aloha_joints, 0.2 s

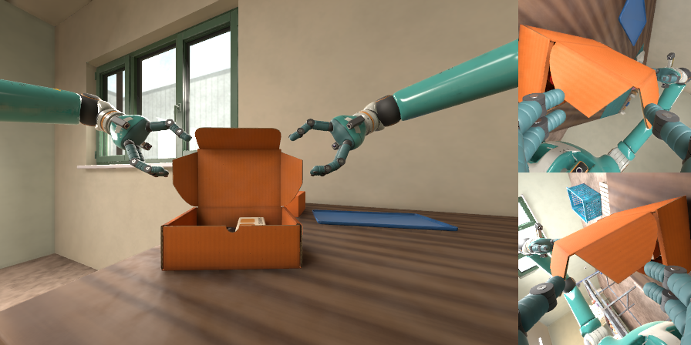R joints 120 71 -91 75 -12 68 -66, 587 -110 207, -11 89 -45, -28 -46 -84, 79, tips 0 -49 146, 12 47 146, -12 48 146. L joints 92 73 -46 71 -36 84 -53, 582 201 205, -7 -89 -45, 31 -45 84, 79, tips 0 49 145, 12 -48 147, -12 -48 147. Torso joints 365. Base. Head 0 0. Camera 183 0 159, 100 0 0, 0 -100 0
[1.601, 1.272, -0.795, 1.235, -0.622, 1.459, -0.923, 0.63, 0.000, 0.049, 0.145, 0.012, -0.048, 0.147, -0.012, -0.048, 0.147, 2.103, 1.240, -1.594, 1.307, -0.206, 1.190, -1.143, 0.63, 0.000, -0.049, 0.146, 0.012, 0.047, 0.146, -0.012, 0.048, 0.146, 0.365, 0.000, 0.000, 0.000, 0.002, -0.001]

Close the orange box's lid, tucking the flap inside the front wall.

[1.602, 1.199, -0.794, 1.105, -0.546, 1.538, -0.893, 0.63, 0.000, 0.049, 0.145, 0.012, -0.048, 0.147, -0.012, -0.048, 0.147, 2.038, 1.179, -1.561, 1.193, -0.103, 1.284, -1.128, 0.63, 0.000, -0.050, 0.146, 0.012, 0.048, 0.146, -0.012, 0.048, 0.146, 0.365, 0.000, 0.000, 0.000, 0.002, -0.001]
